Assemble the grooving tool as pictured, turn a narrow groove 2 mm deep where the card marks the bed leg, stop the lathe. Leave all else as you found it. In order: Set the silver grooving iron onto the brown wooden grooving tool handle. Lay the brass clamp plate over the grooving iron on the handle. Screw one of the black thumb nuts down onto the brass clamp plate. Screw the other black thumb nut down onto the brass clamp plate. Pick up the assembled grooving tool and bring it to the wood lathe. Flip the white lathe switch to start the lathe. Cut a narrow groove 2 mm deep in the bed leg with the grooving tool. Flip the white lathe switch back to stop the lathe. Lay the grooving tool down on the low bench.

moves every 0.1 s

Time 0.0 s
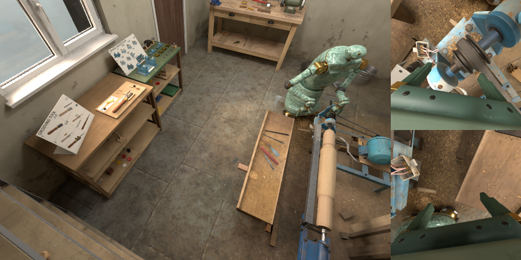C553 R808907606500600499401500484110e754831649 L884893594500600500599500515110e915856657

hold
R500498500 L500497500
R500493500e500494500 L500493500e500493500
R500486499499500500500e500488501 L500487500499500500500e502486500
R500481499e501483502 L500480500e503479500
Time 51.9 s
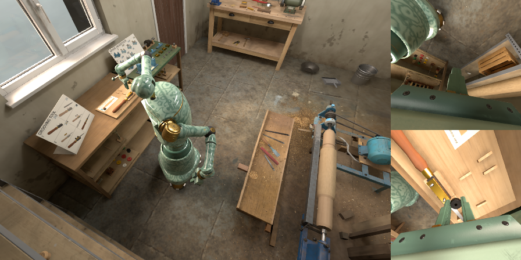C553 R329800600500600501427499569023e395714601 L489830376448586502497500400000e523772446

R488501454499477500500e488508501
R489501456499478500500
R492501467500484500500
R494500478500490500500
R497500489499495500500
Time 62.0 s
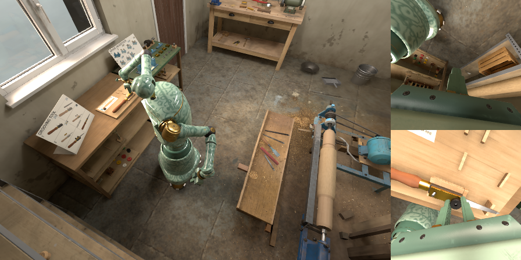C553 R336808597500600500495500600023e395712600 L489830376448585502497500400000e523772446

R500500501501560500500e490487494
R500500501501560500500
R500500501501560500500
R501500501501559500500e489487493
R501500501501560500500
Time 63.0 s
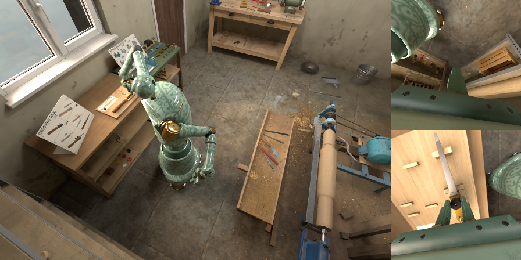C553 R336808597499600499583500444023e382697591 L489830376448586502497500400000e523772446

R501500501501556499500
R501500501501535499500
hold
R501500501500502500500
hold
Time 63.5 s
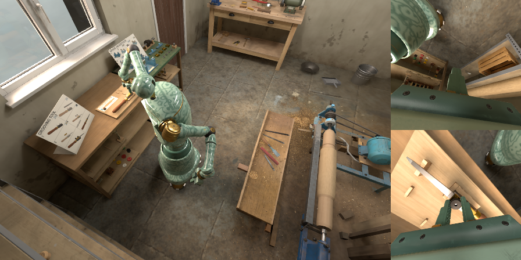C553 R336808597499600500552500414023e376694587 L489830376448586502497500400000e523772446

R501500501500496499518
R501500501500475499500
R500499500500452500500
R500499500499442500500
R500499500499440500500e521515515
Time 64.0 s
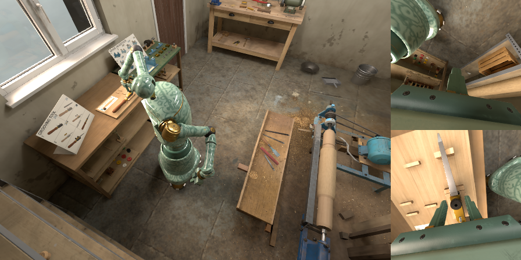C553 R336808597500600500594500467041e381697591 L489830376448586502497500400000e523772446

R500500500499441500500
R500500500500441500500
R500500500500440500500
R500500499500440500500e514515509
R500500500499440500500
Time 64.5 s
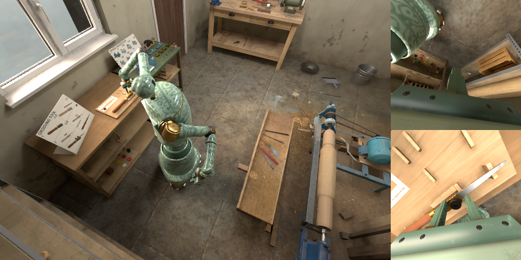C553 R336808597500600500572500570041e390705597 L489830376448586502497500400000e523772446

R500499500499441499500
R500499500500440499500e510514507
R500500500500441500500
R500500500499440500500
R500500500499440500500e510515505
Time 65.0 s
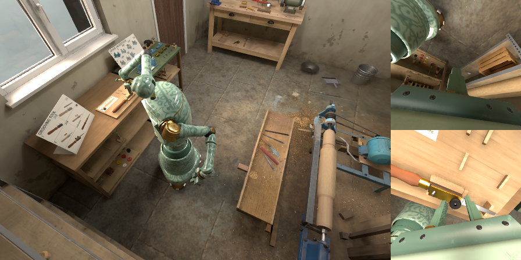C553 R336808597500600500469500595041e395712600 L489830376448586502497500400000e523772446

R500500500500441500500
R500500500500441500500
R500499500500441500500e507513503
R500499500499440500500
R500500500499441500500e507514503
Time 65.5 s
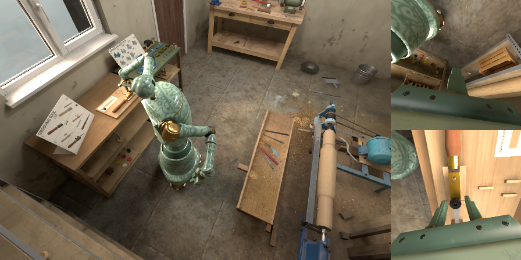C553 R336808597500600500401500515041e400719602 L489830376448586502497500400000e523772446

R500500500500441500500
R500499500500441500500e505512502
R500499500500440500500
R500500500499441500500e506515502
R500500500499441500500
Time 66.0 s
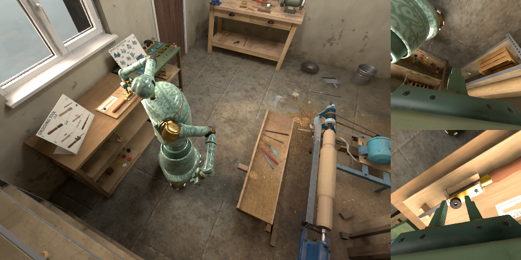C553 R336808597500600500442500419041e403726603 L489830376448586502497500400000e523772446

R500500500500441500500e504514501
R500500500500441500500
R500499500500440500500e505514501
R500499500499444500500
R500500500499465500500
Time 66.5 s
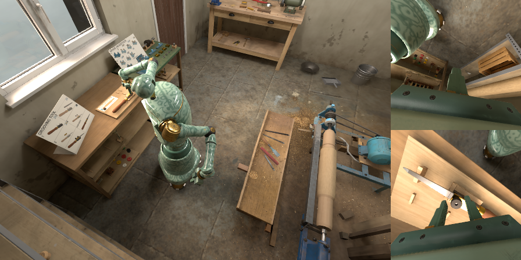C553 R336808597500600500541500409041e405733604 L489830376448585502497500400000e523772446

R500500500500492500460
R500500500501523500460e499497500
R500500500501547500460
R500500500500558500500e495488499
R500500500500560500500
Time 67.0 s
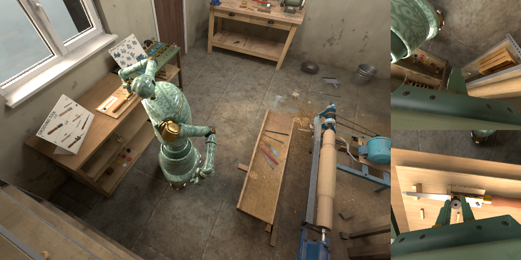C553 R336808597500600500479500402023e404730604 L489830376448586502497500400000e523772446

R500500500501560500500e496488499
R500500500501560500500
R500500500500560500500e495488499
R500500500500559500500
R500500500501560500500e494487498
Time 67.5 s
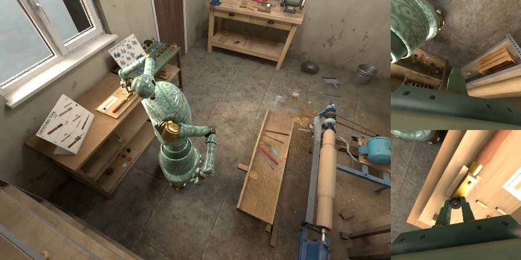C553 R336808597500600500403500475023e402723603 L489830376448585502497500400000e523772446

R500500500501560500500
R500500500501560500500e492487497
R500500500501559500500
R500500500500559500500e493489497
R500500500500560500500
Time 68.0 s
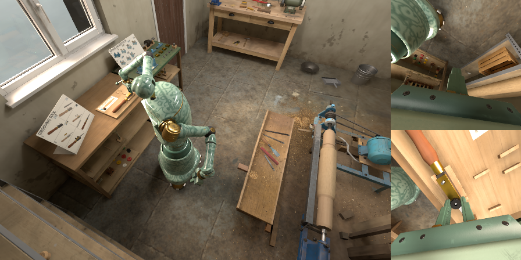C553 R336808597500600500435500576023e398716601 L489830376448586502497500400000e523772446

R500500500501560500500e492488496
R500500501501559500500
R500500501501560500500
R500500501501560500500e490487495
R500500501501560500500
